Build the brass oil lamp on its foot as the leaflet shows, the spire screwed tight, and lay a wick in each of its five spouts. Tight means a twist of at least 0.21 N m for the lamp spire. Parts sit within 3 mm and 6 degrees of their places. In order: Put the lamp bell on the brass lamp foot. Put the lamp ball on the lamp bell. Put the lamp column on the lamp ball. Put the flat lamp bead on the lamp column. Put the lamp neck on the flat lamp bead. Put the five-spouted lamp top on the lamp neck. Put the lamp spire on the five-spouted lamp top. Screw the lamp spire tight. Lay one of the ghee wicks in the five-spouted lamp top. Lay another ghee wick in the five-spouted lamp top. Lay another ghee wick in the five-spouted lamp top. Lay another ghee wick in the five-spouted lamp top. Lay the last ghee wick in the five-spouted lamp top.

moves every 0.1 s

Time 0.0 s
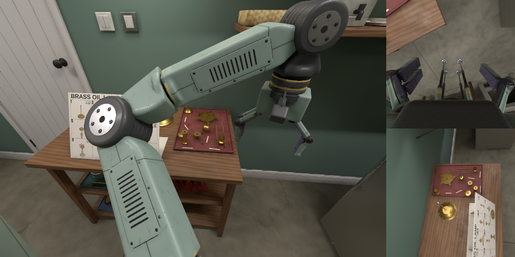C536 R542564318500600500587500450120e462543309

hold
R500497500
R500490500e500491500
R500482500e500482500
R500476500e500476500
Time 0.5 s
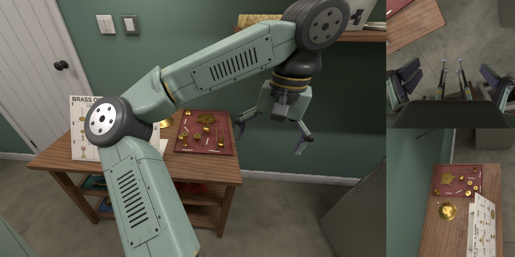C536 R542563318500600500587500450120e462543309

R500474500e501475500
R500473500e501475500
R500478500e500478500
R500486500e498483500
hold
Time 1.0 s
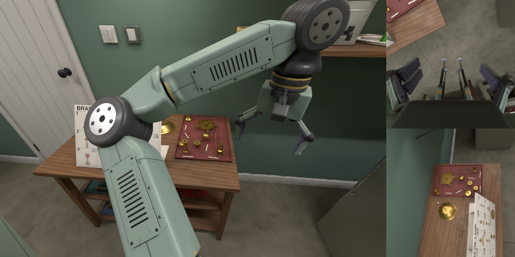C536 R542563318500600500587500450120e462543309

hold
hold
hold
hold
B502500502
B508501508
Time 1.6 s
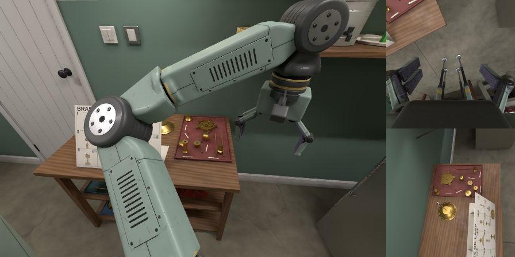C536 R542563318500600500587500450120e462543309

B519502518
B531503529
B542504540
B551505548
B559507556
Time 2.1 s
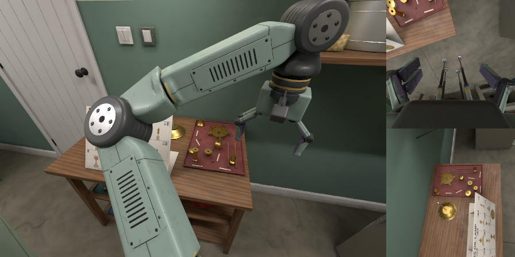C536 R542563318500600500587500450120e462543309

B564508560
B567509563
B568509565
B567509564
B564508561
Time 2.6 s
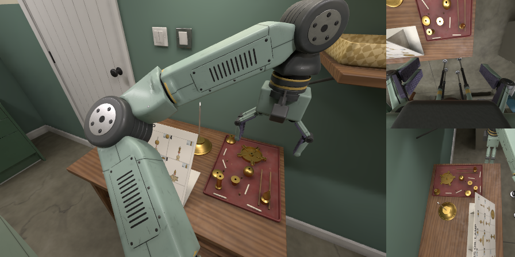C536 R542563318500600500587500450120e462543309

B559507556
B553506551
B544505542
B533504531
B522502521
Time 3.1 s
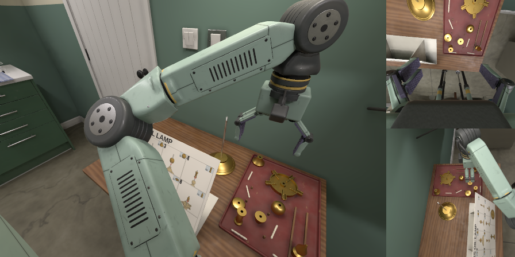C536 R542563318500600500587500450120e461543310

B510501511
hold
hold
hold
hold
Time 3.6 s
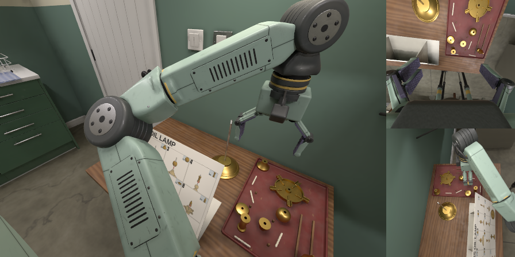C536 R542563318500600500587500450120e462543309

hold
hold
B499498500
B496492500
B492483500
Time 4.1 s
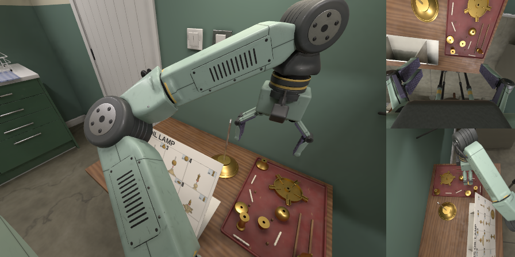C536 R542563318500600500587500450120e462543309

B488474500
B484467499
B483465499
B484468500
B488474500
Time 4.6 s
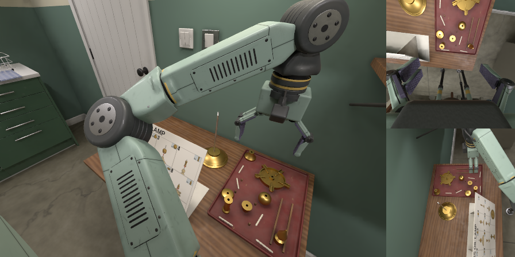C536 R542563318500600500587500450120e462543309

B492482500
hold
hold
hold
hold
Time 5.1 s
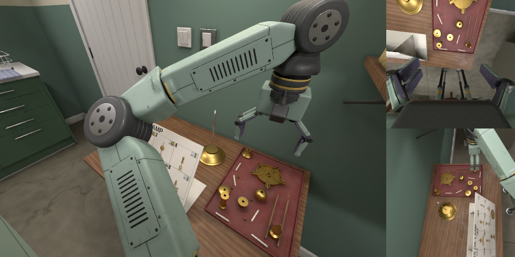C536 R542563318500600500587500450120e462543309

hold
hold
hold
R504508509502497499460e496491492
R508516520504493498460e494490491
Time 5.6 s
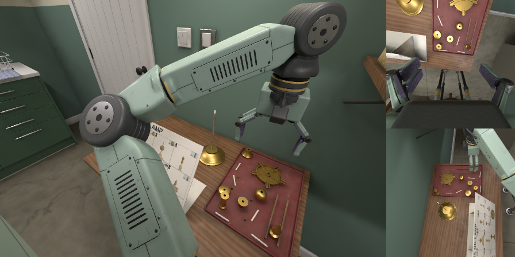C536 R543565321501600502588500453116e461541308

R511524531506489497460e497498497
R513530538508487496460
R514534541509486496460
R515533541509486497460e507516513
R515533541509486497460e510516514
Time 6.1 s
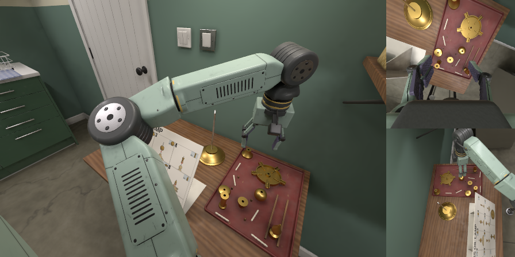C536 R550581341504599515597500475074e462544310

R516534542510486498467
R515533541510486498500
R515533541511485498500
R514533541511485499500
R515533541510486500500
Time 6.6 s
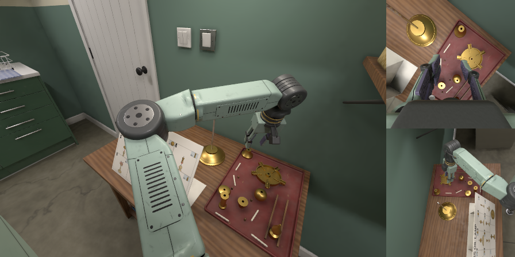C536 R558599362499595532600501501046e470549317

R515533540510486500500
R515534541510486500500
R515534542510486501500
R514532540510486501500
R513528535509487501500
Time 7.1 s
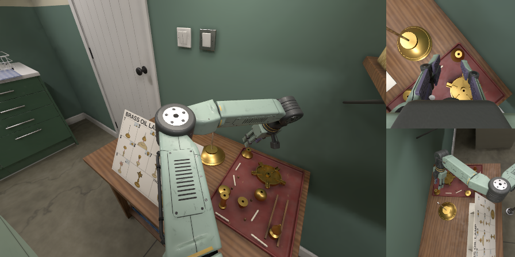C536 R564614381489589544597501523046e486555324

R510523529508490502500
R507516520506493501500
R505510512504496500500
R502504505502498500500
hold
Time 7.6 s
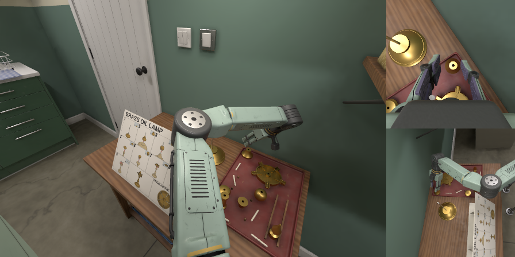C536 R568622390481585550594500535046e495559327

R501500500
hold
hold
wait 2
Re501492498
hold
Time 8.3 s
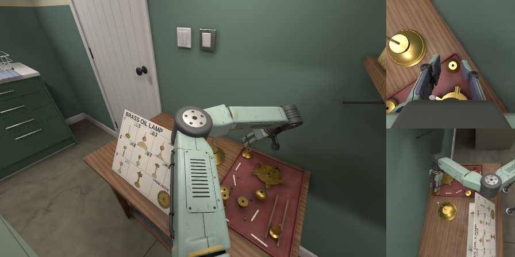C536 R568622390482585550594500535046e496558326

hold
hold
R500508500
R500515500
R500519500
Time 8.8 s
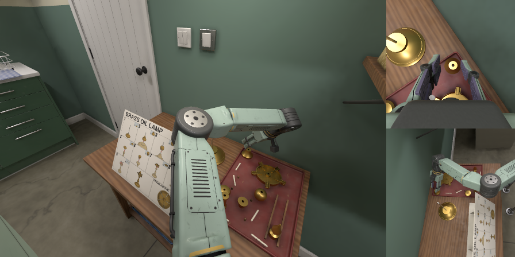C536 R568626390482585550594500535046e496559327

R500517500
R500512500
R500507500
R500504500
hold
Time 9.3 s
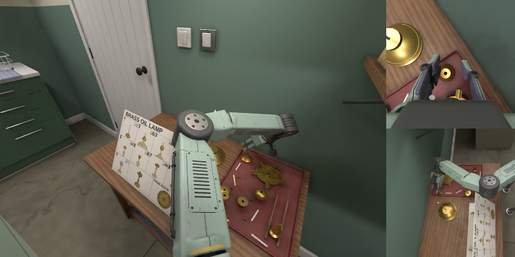C536 R568630390482585550594500535046e496561327

hold
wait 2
R497501491
R495502483
R495509485
R498515493499500500500
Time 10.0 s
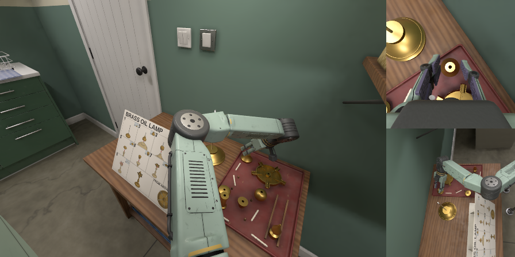C536 R566633385482585550594500535046e494561327

R499516498
R500510499
hold
R500501500
R500500500500500500460
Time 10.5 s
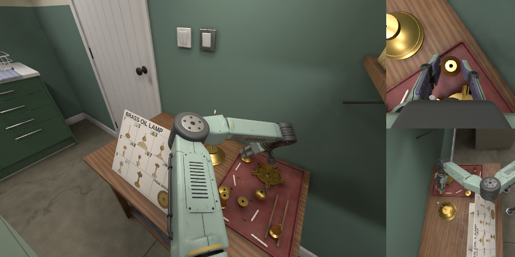C536 R566637385482585549594500535046e494563327

R500500500500500500460
R500500500500500500460
R500500500500500500460
hold
hold
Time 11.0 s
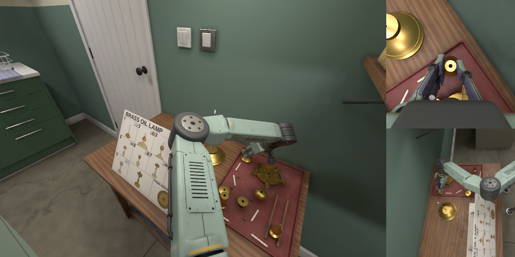C536 R566637385482585549594500535024e494563327

hold
hold
hold
hold
R500487500
R499472501500499500500
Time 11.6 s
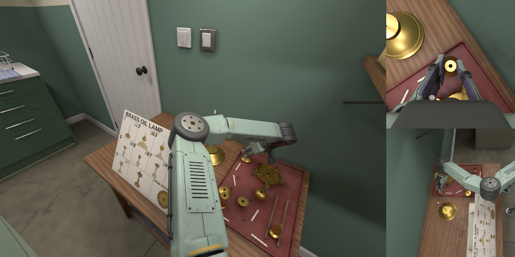C536 R566637385482585549594500535024e494562327

R496456502500498500500
R492448502500496500500
R488444504501493500500
R485443505501491500500
R484446506500491500500e499480493
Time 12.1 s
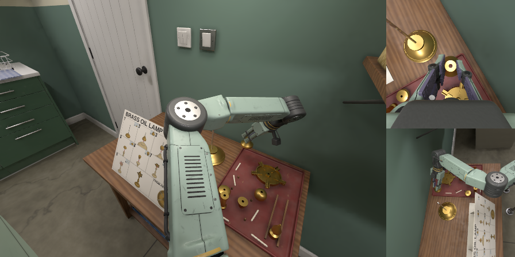C536 R561610386478585548590500543024e492549323

R483447506500491500500e499489496
R483448506500490501500e501490496
R482448506501490501500e504484494
R482447506501489500500
R479448506500488500500
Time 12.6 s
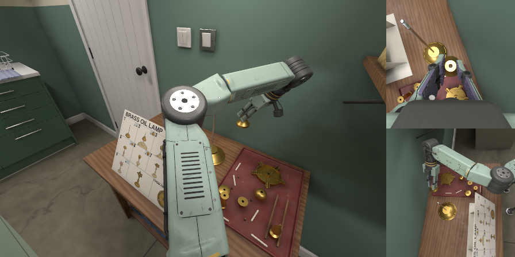C536 R552582390470585542581500558024e492542320

R475450509500486500500
R471456510501484501500
R467464511501482501500
R466474511501481501500
R465485511501480500500
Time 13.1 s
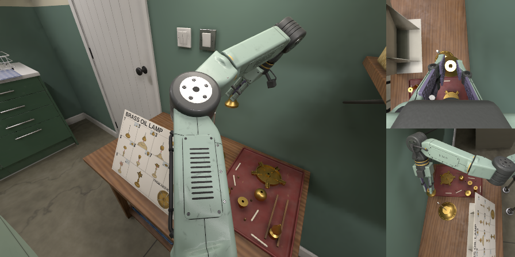C536 R537562395459585532561500579024e498534317

R466492511501480500500
R470499510500483501500
R475502508500486501500
R483502506500490501500
R490501503501494500500
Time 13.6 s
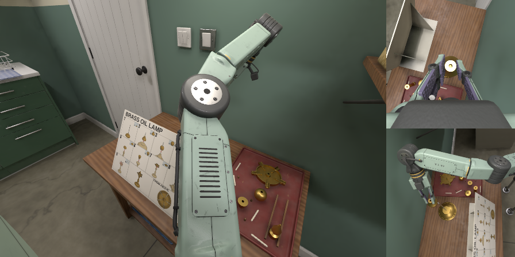C536 R523561399451585518536500593024e502536318

R496500501
hold
hold
hold
hold
R501505492500500501500
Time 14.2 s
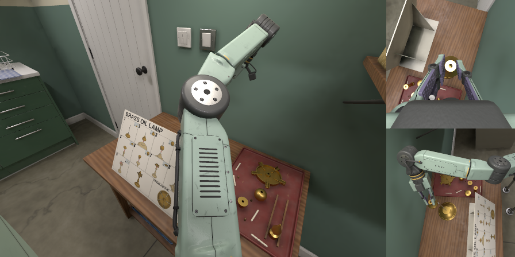C536 R522562400451585518534500594024e502536318

R502511485500500502500
R502513484
R502511488500500501500
R501510494
R501509498
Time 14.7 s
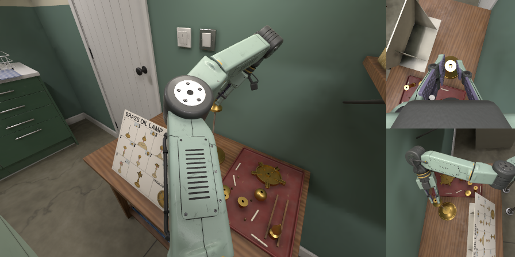C536 R522568394449584519534500594024e494537318

R500508500
R500507500
hold
hold
hold
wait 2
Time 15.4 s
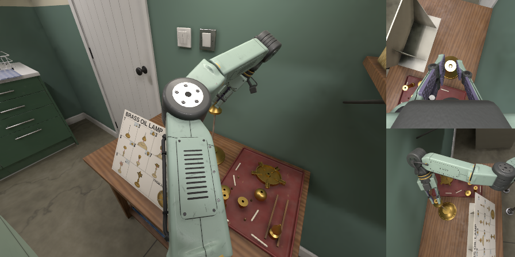C536 R522571394449584518534500594024e493538318

R500511499
R500523499
R500534500
R500538500
R500541500
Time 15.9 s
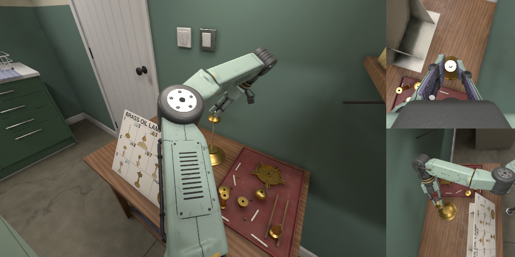C536 R522583394449584519534500594024e489543320

R500541500e491522507
R500541500
R500541500
R500541500
R500542499
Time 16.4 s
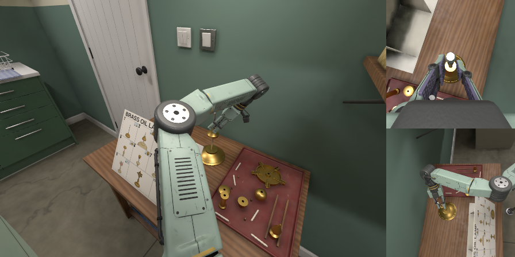C536 R522605394449584519534500594024e485553323

R500541500
R500539500
R500533500
R500524500
R500515499
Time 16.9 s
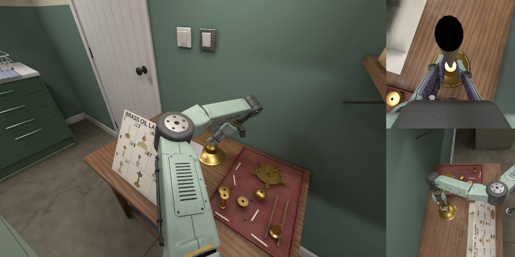C536 R522624394449584518534500594024e484562325

R500511499500500500521
R500505500
hold
hold
hold
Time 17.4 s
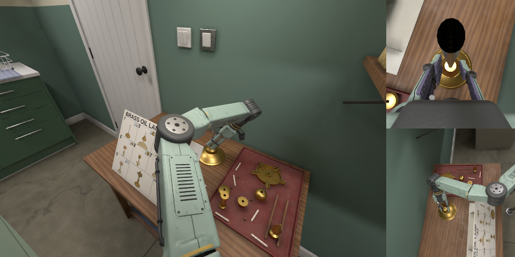C536 R522627394449584518534500594043e485563326

hold
hold
hold
R507490497
R514479493500499500500
R524470485500496500500e517478499
